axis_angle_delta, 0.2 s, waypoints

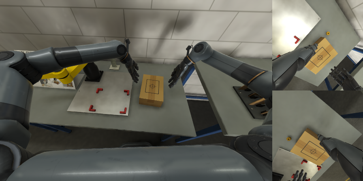R 563 -212 223, 13 92 -36, -24 -33 -91, 27, tips 58 103 74, 33 140 100, 6 152 102, -22 144 97. L 557 -71 253, -21 -94 -28, -17 -25 95, 28, tips 58 -103 74, 33 -143 96, 6 -153 101, -22 -144 97. Base. Head -2 55. Camera 122 -2 657, 57 -2 -82, -3 -100 0

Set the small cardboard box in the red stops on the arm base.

right position: 0.0 0.0 0.0; gripper: 2.6; thumb: 0.0 0.1 0.0; index: 0.1 0.3 -0.4; middle: 0.0 0.0 0.0; ring: 0.0 0.0 0.0
left position: -0.2 -1.0 -1.9; rotation: 0.97 0.09 0.24 4.2; gripper: 2.9; index: 0.0 0.0 0.0; middle: 0.0 0.1 0.0; ring: 0.0 0.0 0.1
base: 0.0 0.0 0.0
head: 0.1 -0.1
